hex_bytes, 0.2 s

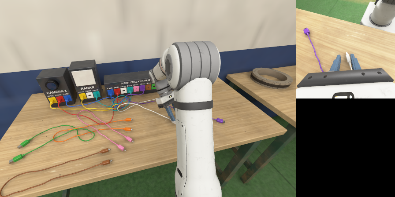R 136 495 491, 40 78 -48, -77 0 -64, 31. Base. Head -12 38. Camera 530, 0 61 79, 100 0 0

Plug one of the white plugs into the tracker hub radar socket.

83D8657B6800800800B87800800800800800
